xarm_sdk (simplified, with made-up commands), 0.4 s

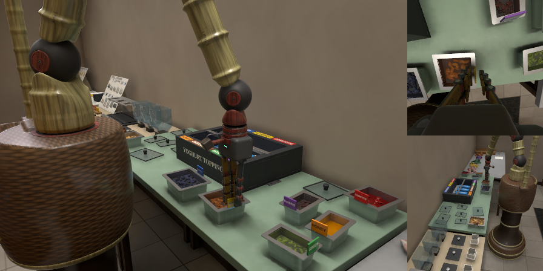R 366 -356 82, -1 1 -100, -12 -99 0, 22. Base. Camera -120 -944 491, 53 80 -29, 83 -56 -3
arm.set_servo_cartesian([366.1, -355.8, 81.9, -179.7, 0.6, -7.1])
arm.set_gripper_position(139)
base.move(0.0, 0.0, 0.0)

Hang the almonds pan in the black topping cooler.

arm.set_servo_cartesian([365.9, -356.2, 77.1, -180.0, 0.3, -7.1])
